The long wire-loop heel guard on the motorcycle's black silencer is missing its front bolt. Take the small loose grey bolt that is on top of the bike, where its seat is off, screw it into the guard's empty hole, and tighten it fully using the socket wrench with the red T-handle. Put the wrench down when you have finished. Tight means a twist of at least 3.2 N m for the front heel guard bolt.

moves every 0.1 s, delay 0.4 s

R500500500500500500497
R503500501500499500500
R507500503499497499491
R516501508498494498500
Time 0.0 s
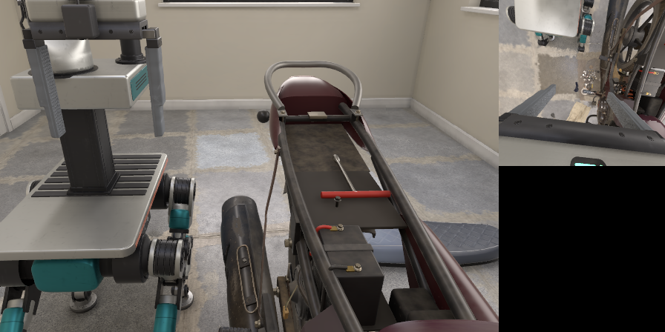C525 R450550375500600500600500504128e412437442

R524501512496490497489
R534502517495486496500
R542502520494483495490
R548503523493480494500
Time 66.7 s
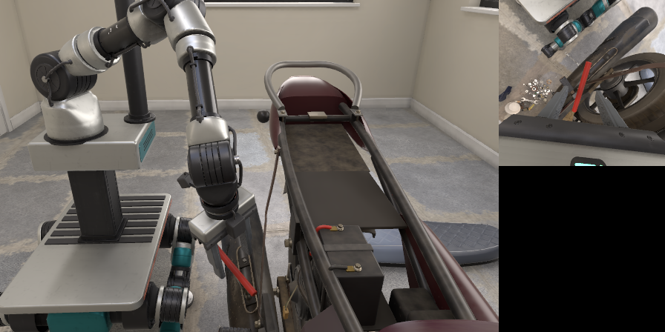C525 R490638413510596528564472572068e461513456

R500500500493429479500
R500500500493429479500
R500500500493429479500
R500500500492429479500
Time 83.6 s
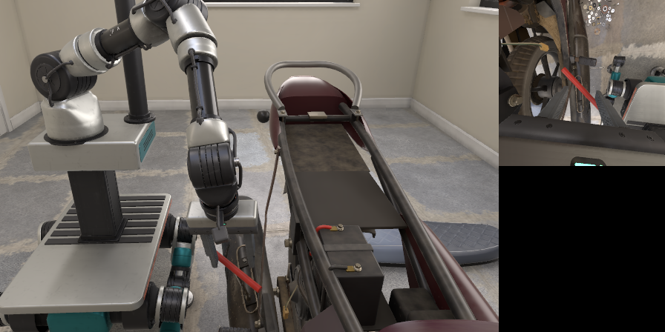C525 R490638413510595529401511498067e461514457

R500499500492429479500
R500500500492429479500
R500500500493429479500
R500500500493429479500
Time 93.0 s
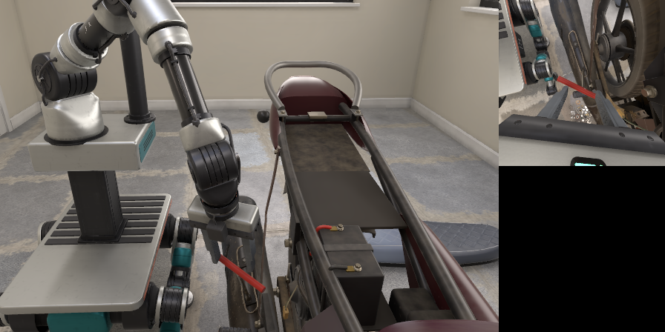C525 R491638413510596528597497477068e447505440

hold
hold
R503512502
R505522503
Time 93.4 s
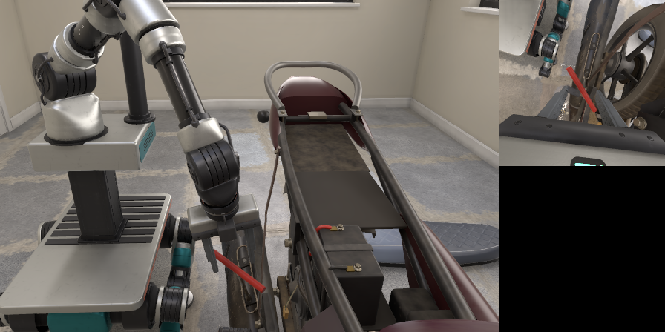C525 R490638413509596528597485519068e444505436

R505527505
R504521504499500500460
R502512503499500500460
R501505502499500499460
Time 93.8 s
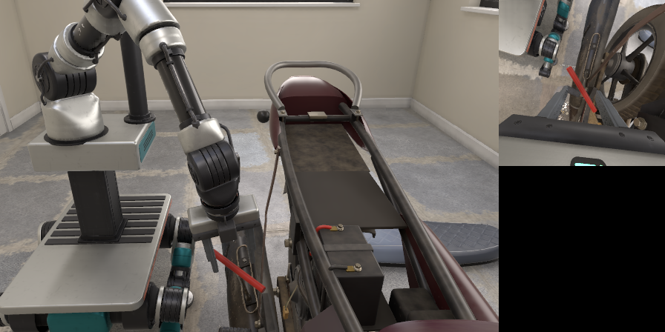C525 R491639413509596528597485519068e444505436

R500502501500500500460
hold
hold
R500501501501504501500
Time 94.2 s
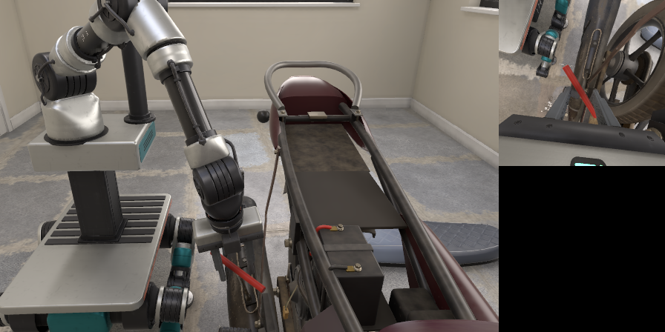C525 R492646415509596528597485519041e447510435

R501499506503523506500
R502496511505545513500
R504494517506563518500
R505494518507570520500
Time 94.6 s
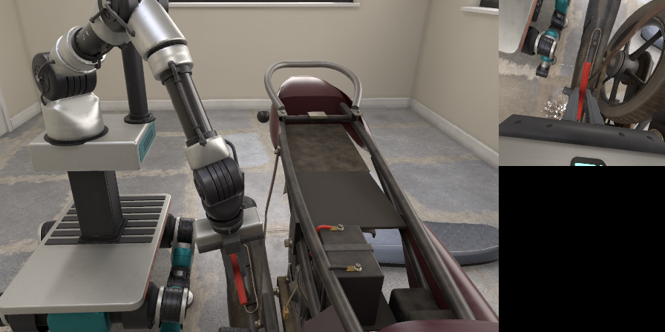C525 R492647415509596528597485519014e447511435

R505495519508572520500
R505496518509572520500
R504497514509572520500
R503499509509572520500
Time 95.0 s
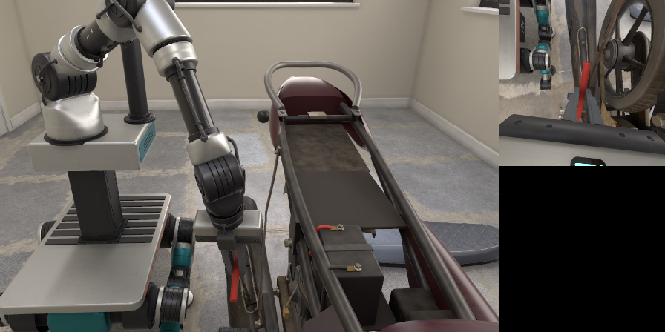C525 R492646417509596527598497479014e450509440

R502501504508572520500
R501501502508572520500e515510520
R501502501507572521500
R501502500507572521500
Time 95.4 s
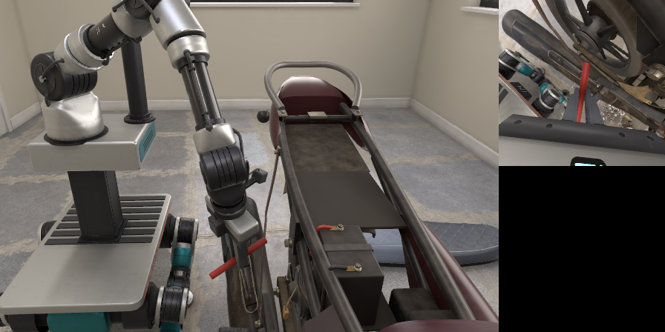C525 R493644422509596528548520415014e455508450

R501502500507571521500
R501502500507571521500
R501502500507572521500
R501502500507572522500
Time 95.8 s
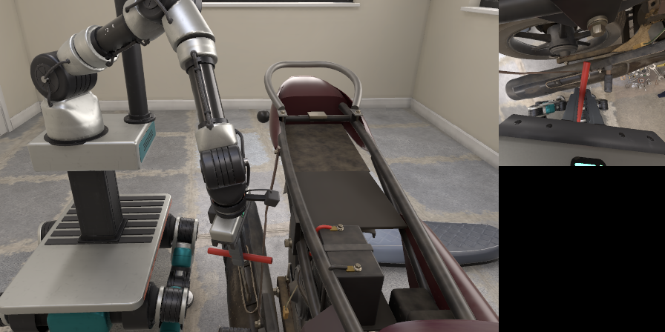C525 R494644423509595529464530412014e460511456

R501502500507572522500
R501502500507572522500
R500502500506572522500e510512517
R500502500506571522500
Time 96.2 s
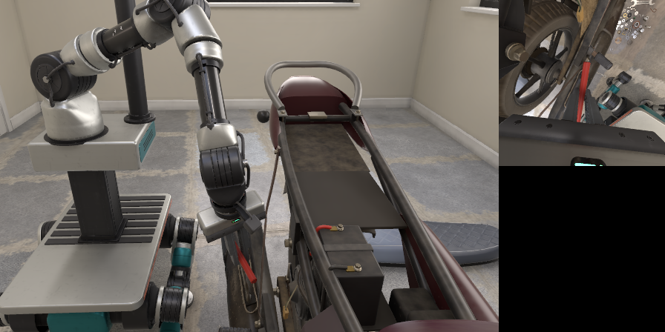C525 R494644423510595529406519471014e464515461

R499503497506571522500
R497504493507571522500
R496505490507572522500
R496506489507572522500e507519503
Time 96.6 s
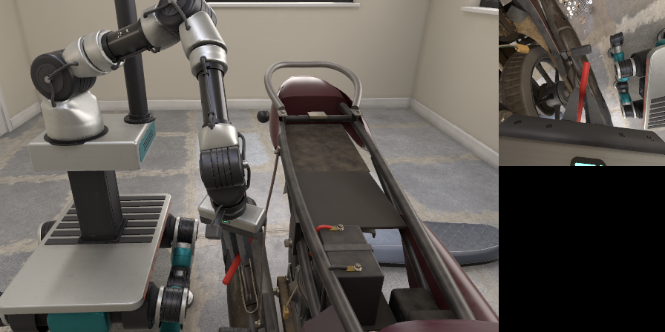C525 R494644423510595529415493552014e466518466

R496506489507572521500e507519503
R496506489507569520500
R498505492505554515500
R500503496503536510540
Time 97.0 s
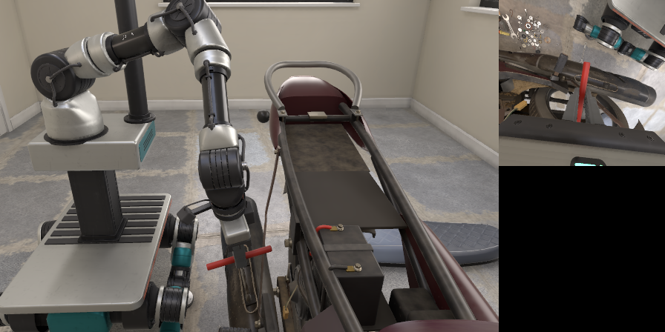C525 R493644422510595528484473595014e469522468

R501502499501519505540
R501501500501509502540
R500500500500503500522
hold
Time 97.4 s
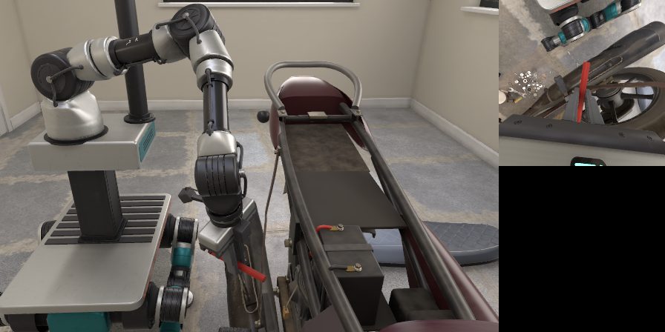C525 R492646418509595528561472574014e471528469

hold
R500498498
R498488491
R495478485500499500500
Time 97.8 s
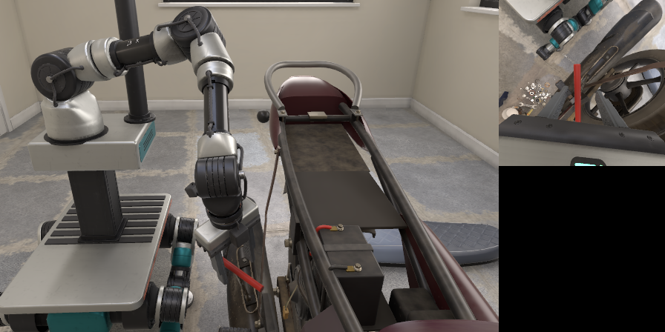C525 R492646418510596528574474563068e471528469

R495476485500495499500
R496482490499488497500
R498491495497469491500
R499497499495450485500e496492495
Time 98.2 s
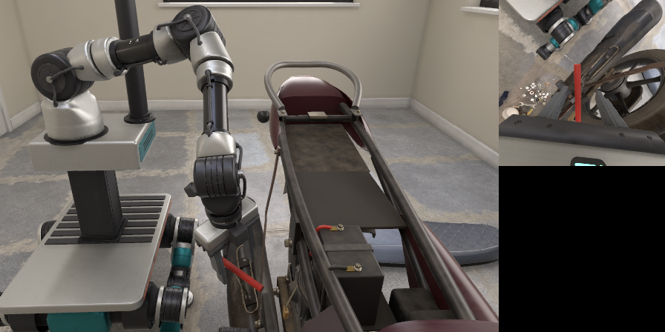C525 R492645417510596528573474563068e471528469

R500499500493436481500
R500500500492431480500
R500500500492429480500
R500500500493429479500
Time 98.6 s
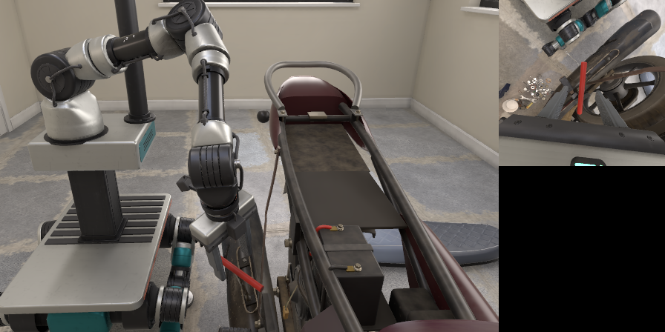C525 R490639413510596528563472572068e469524466

R500500500493428479500
R500500500493429479500
R501500500492429479500e492490491
R500500500492429479500
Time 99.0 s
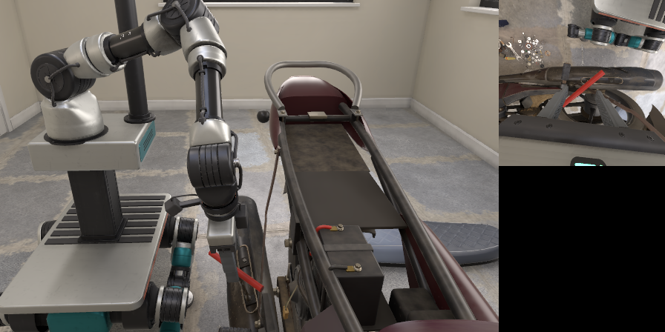C525 R490639413510596528489473596068e467521464

R500500500492429479500
R499500500493429479500
R500499500493429479500
R500500500493429479500
